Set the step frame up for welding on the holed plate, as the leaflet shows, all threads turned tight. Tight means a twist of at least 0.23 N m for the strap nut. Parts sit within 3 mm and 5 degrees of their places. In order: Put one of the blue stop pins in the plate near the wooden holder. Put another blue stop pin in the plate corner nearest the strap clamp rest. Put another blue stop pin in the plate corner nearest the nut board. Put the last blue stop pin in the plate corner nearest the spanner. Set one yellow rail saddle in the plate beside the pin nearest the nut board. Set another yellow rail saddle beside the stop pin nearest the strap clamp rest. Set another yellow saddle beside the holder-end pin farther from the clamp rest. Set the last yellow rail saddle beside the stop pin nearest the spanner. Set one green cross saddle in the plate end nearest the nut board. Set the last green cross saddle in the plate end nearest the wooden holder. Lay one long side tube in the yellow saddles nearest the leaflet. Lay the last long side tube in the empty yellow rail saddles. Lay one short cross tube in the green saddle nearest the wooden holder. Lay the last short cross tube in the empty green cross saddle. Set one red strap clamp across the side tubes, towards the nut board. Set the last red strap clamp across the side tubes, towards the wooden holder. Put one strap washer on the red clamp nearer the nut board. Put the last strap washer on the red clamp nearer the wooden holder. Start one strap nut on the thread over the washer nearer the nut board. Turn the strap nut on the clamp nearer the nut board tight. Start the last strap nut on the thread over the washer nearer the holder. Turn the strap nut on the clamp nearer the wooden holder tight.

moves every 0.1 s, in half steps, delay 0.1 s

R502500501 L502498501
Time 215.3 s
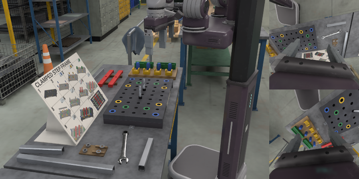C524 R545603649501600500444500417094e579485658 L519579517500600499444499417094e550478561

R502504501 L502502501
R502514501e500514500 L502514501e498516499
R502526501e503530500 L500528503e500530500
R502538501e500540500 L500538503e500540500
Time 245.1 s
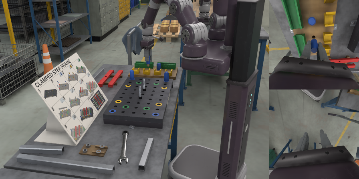C524 R615621732500600500401500486040e621508691 L517643687500600500454500411024e540535646

L497456488
L493444472500498500500
L484450441500496500500
L474468411500496500500
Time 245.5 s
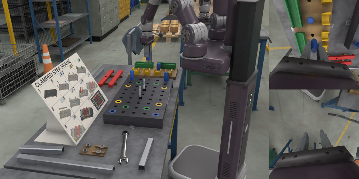C524 R615621733500600500401500486040e621508691 L516635684499600500454500411024e541529642

L469486397500496500500
L468496392498494499500
L468500392498494499500
L467502391499494502500
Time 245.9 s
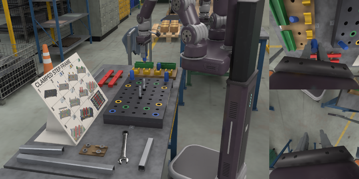C524 R615621732500600500401500486040e621508691 L510631664500600501457501410024e539521629

L467502391499494502500
L469502390
L469502390497496500500
L468502389497494500500
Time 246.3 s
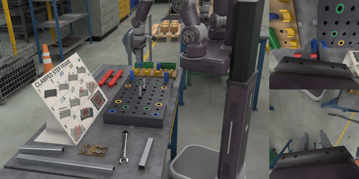C524 R615621732500600500401499486040e621508691 L503632640500600501460501408024e534518617

L467502391499494502500
L468502392499494502500
L468502392497494500500
L467502393497494500500
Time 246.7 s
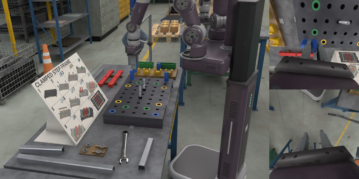C524 R615621732500600500401499486040e621508691 L496633620500600501464501407024e530517604

L467502393
L468502392499496502500
L468502392498494499500
L468502392498494499500
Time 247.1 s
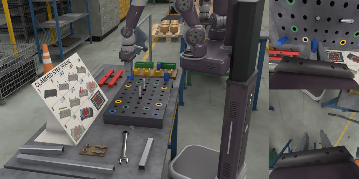C524 R614621732500600500401499486040e621508691 L488634594499600501468501405024e526518592

L468502392499494502500
L465502392499494502500
L465502392497494500500
L468502392497494500500
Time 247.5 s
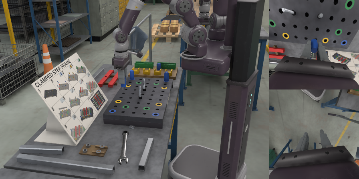C524 R614621732500600500401500486040e621508691 L480634570500600501472501404024e522522579

L467502393
L467504396499496502500
L472506407499494502500
L477508421
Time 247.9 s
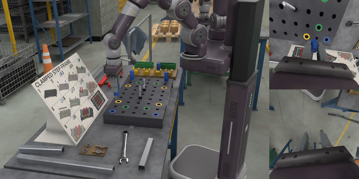C524 R614621732500600500401500486040e621508691 L473635547500600501476501403024e518529567

L485516449497498500500
L494524478
L499520494
L503508500
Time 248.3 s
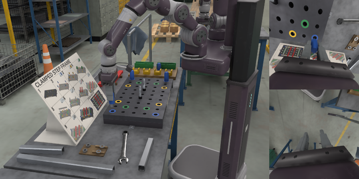C524 R614621732500600500401500486040e621508691 L469639536500600500478500402024e515536560

L503500500
hold
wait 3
L503496502
L504496505
